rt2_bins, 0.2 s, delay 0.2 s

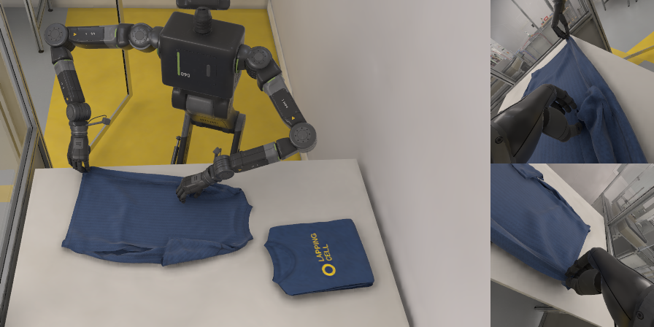R 386 -345 852, 3 1 -100, 96 29 3, 0, tips 14 42 124, 23 53 126, 2 52 126, -13 47 121, -27 49 110. L 373 71 824, 3 -8 -100, -29 95 -9, 30, tips 15 -25 124, 21 -69 126, 4 -70 125, -12 -70 122, -28 -71 109. Base. Camera 1545 453 2465, -64 -10 -76, -24 97 8

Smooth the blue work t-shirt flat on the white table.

0 128 128 128 128 128 128 255 128 128 128 128 128 128 128 128 128 128 128 128 128 128 128 128 128 125 128 128 128 176 128 128 128 128 128 128 128 128 128 128 128 128 128 128 128 128 128 128
